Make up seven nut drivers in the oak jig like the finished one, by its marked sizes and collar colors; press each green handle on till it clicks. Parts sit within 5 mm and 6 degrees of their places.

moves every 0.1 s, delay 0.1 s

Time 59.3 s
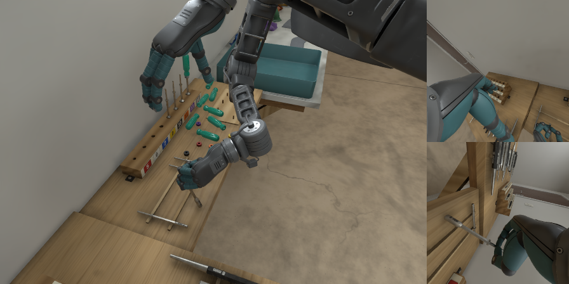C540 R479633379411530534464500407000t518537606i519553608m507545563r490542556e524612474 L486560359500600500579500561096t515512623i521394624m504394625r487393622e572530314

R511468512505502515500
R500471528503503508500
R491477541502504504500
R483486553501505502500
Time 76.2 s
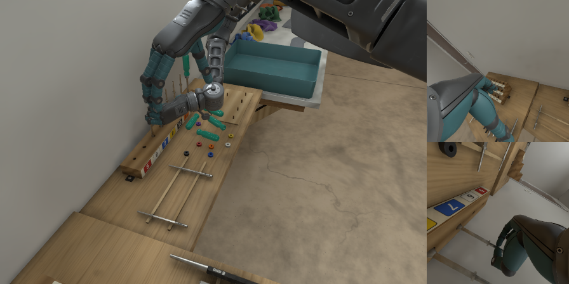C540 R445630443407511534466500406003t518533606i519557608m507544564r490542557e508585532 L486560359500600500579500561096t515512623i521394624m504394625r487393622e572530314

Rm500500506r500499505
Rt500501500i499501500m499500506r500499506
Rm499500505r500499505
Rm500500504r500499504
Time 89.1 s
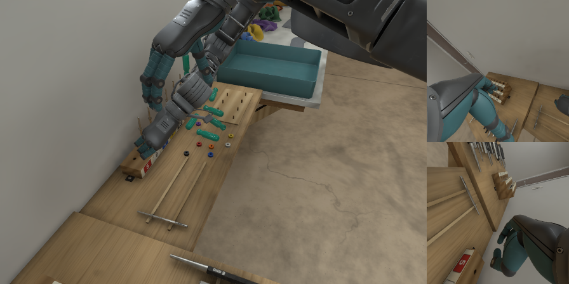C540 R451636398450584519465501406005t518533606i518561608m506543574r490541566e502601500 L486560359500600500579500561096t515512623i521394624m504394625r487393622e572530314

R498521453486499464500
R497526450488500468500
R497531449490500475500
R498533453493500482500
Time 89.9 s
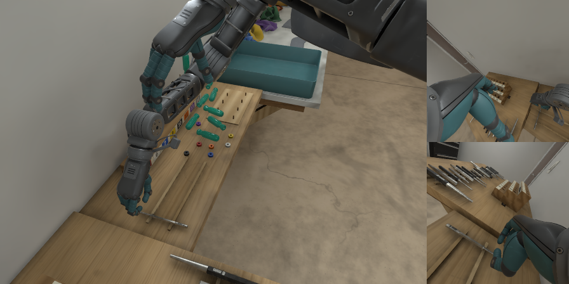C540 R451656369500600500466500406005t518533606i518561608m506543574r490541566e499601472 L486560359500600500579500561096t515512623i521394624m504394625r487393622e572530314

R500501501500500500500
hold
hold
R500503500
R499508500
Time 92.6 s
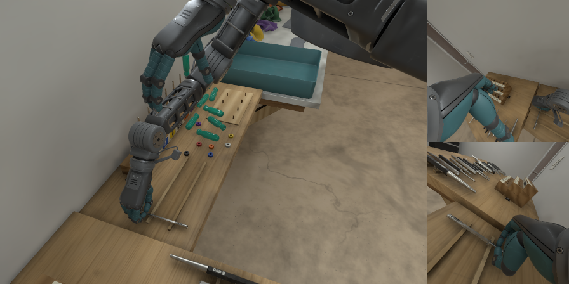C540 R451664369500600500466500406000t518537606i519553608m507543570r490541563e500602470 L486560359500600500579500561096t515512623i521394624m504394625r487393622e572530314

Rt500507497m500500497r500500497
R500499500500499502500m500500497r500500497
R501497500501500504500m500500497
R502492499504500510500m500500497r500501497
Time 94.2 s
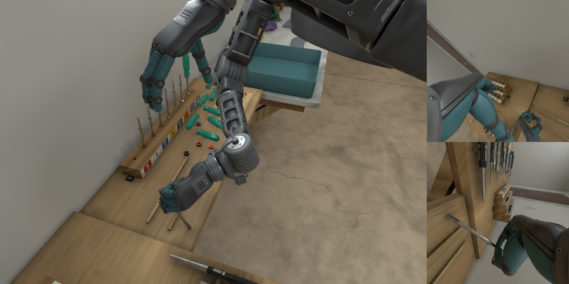C540 R470634362412535531467499406000t518537606i519553608m507544563r490542556e515607459 L486560359500600500579500561096t515512623i521394624m504394625r487393622e572530314

R515468502507500518500e497497495
R501468516504500511500
R488473529502500506500
R477482543
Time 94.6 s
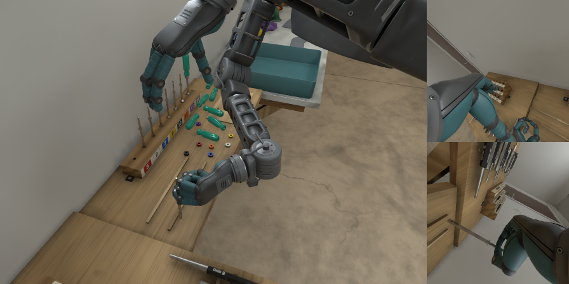C540 R475621364406512533467499406000t518538606i519553608m507544563r490542556e512606462 L486560359500600500579500561096t515512623i521394624m504394625r487393622e572530314

R471490550
R467496553e477494553
R464499554500501500500e478489553
R463502553e480486552
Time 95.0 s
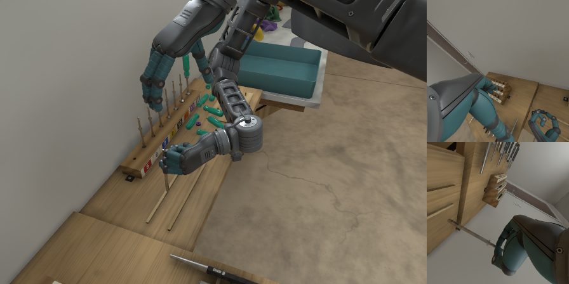C540 R463617384406512533467500406000t518538606i519553608m507544563r490542556e503604483 L486560359500600500579500561096t515512623i521394624m504394625r487393622e572530314

R462504552e483483550
R461505548e484480546
R460504544500501501500e486478541
R463505536
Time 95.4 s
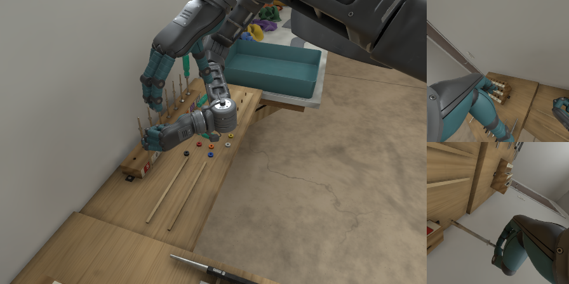C540 R450619402406512533466500406000t518538606i519553608m507544563r490542556e498599498 L486560359500600500579500561096t515512623i521394624m504394625r487393622e572530314

R469505527
R478503518
R486502510
R493501504
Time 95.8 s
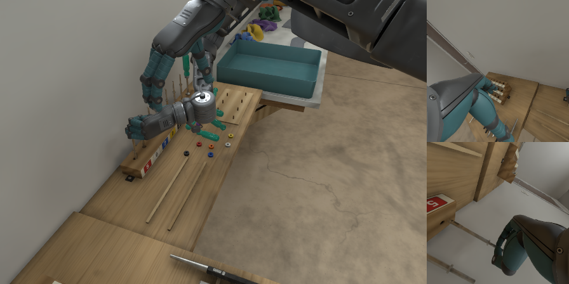C540 R437620415407511534466499406000t518538606i519553608m507544563r490542556e494591509 L486560359500600500579500561096t515512623i521394624m504394625r487393622e572530314

hold
R500500500
hold
hold
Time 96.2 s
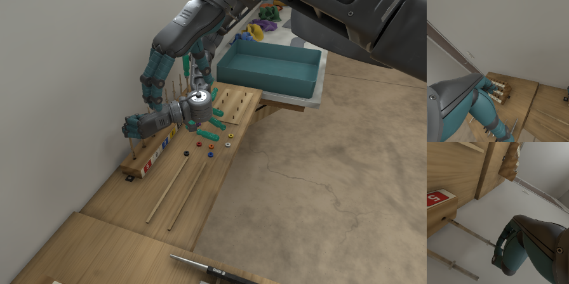C540 R435620415407511534466499406000t518538606i519553608m507544563r490542556e494591509 L486560359500600500579500561096t515512623i521394624m504394625r487393622e572530314

R500501500
R500503501
R500505502
R500505502
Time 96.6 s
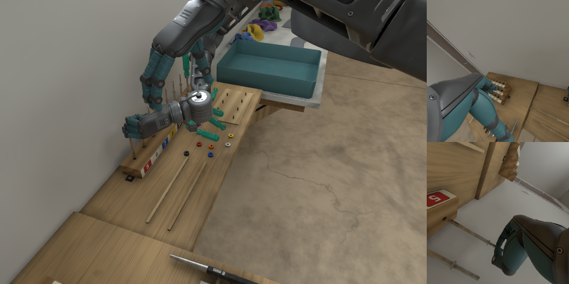C540 R436621416407511534466499406000t518538606i519553608m507544563r490542556e494591509 L486560359500600500579500561096t515512623i521394624m504394625r487393622e572530314

R500505501
R500505500
R500506500
R499506500
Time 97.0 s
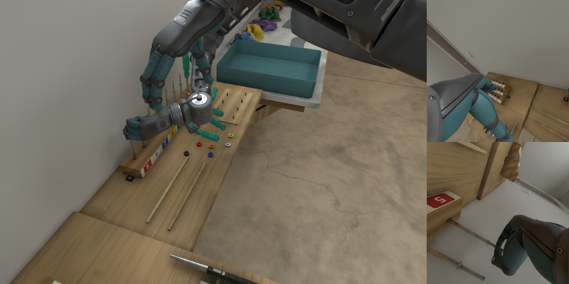C540 R436623416407511534466499406000t518538606i519553608m507544563r490542556e495592509 L486560359500600500579500561096t515512623i521394624m504394625r487393622e572530314

R499506499
R498505499
R498505499
R498505500
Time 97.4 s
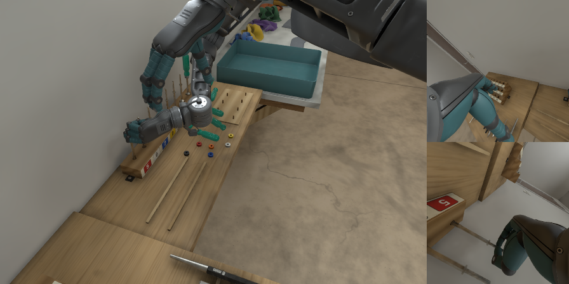C540 R435626416407511534466499406000t518538606i519553608m507544563r490542556e495593508 L486560359500600500579500561096t515512623i521394624m504394625r487393622e572530314

R499506500
R500506500
R500506500
R500506500
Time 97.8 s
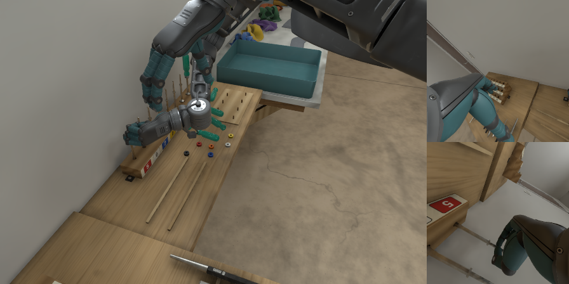C540 R435628416407511534466499406000t518538606i519553608m507544563r490542556e496593508 L486560359500600500579500561096t515512623i521394624m504394625r487393622e572530314

R499506500
R500504499
R500502499
hold
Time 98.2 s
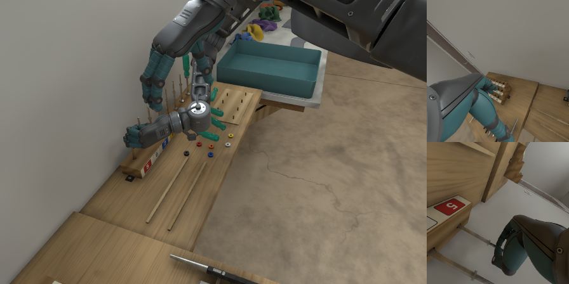C540 R434630415407511534466499406000t518538606i519553608m507544563r490542556e496594507 L486560359500600500579500561096t515512623i521394624m504394625r487393622e572530314

R500500500
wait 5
Rm500501500r500501500
R500500501t501503499i501497498
Rt500499500i500501500m500499500r500499500
Rt500497500i500502500m500499500r500499500
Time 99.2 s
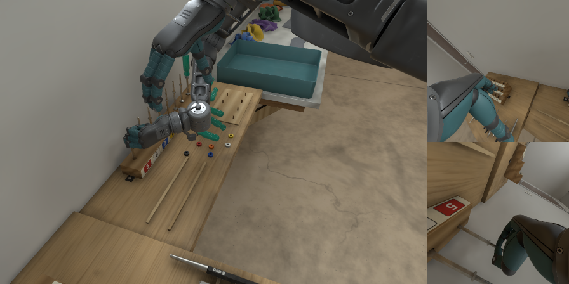C540 R434630416407511534466499406000t518537606i519553608m507545562r490543556e496594507 L486560359500600500579500561096t515512623i521394624m504394625r487393622e572530314

Rt500495501i499504500
Rt500494501i499508500m500500503r500499503
Rt500498500m500499506r500499505
Rm500499509r500500507
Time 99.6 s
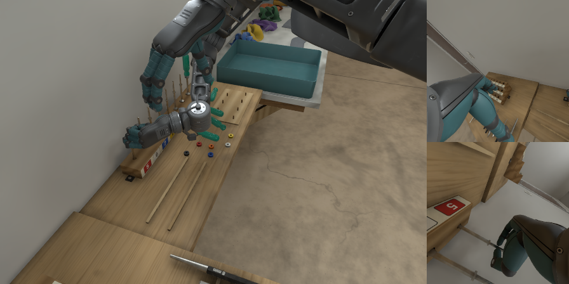C540 R434630416407511534466499406005t517532607i518560608m507544565r490541558e496594507 L486560359500600500579500561096t515512623i521394624m504394625r487393622e572530314

Rr500499506
Ri500500499m499500505r500499505
Rm499501503
R506497498
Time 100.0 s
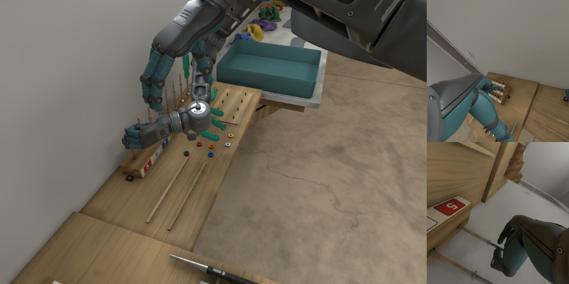C540 R434630416407511534466499406004t517533606i518561608m506543573r490540565e496594507 L486560359500600500579500561096t515512623i521394624m504394625r487393622e572530314

R515493494r500500501
R530486489500500499500
R543479484500499497500
R551474481499499495500m500500501
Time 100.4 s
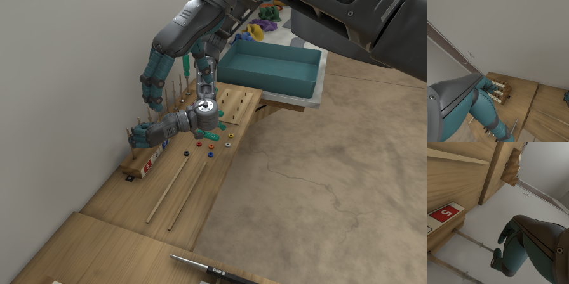C540 R442626413407512534466500406005t517533606i518562608m506544573r490540566e497595507 L486560359500600500579500561096t515512623i521394624m504394625r487393622e572530314

R553472479498498494500
R552473479498498494500e511513483
R551475480498499494500e512514480
R542482483498499496500
